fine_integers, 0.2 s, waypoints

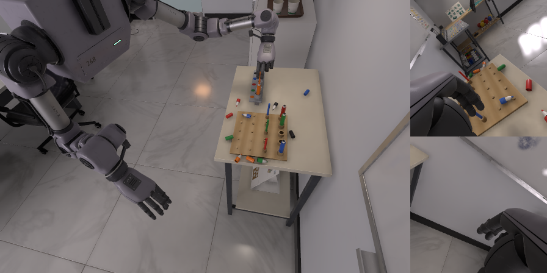R 380 -279 208, 0 0 -100, 100 0 0, 96, tips 15 -12 123, 26 105 124, 5 106 125, -16 106 122, -40 102 103. L 478 478 195, 0 -1 -100, -25 97 0, 46, tips 15 -17 124, 23 -77 125, 5 -77 125, -11 -40 66, -27 -37 59. Base. Camera 726 -431 849, -36 52 -77, 88 46 -10
38017,-27931,20776,22218,22188,-38,9600,1501,-1206,12306,2592,10542,12444,500,10633,12532,-1610,10619,12174,-3973,10203,10318,47829,47793,19523,4015,-31107,83,4562,1512,-1666,12400,2323,-7721,12520,500,-7737,12503,-1129,-3983,6571,-2698,-3730,5947,0,0,0

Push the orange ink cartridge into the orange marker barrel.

37946,-28023,20787,22216,22188,-48,9600,1499,-1201,12307,2591,10539,12445,500,10631,12533,-1610,10615,12175,-3972,10200,10320,47657,47550,16396,4011,-31093,286,4597,1512,-1568,12500,2330,-7703,12519,500,-7687,12496,-1140,-4015,6543,-2701,-3728,5954,28,-7,0
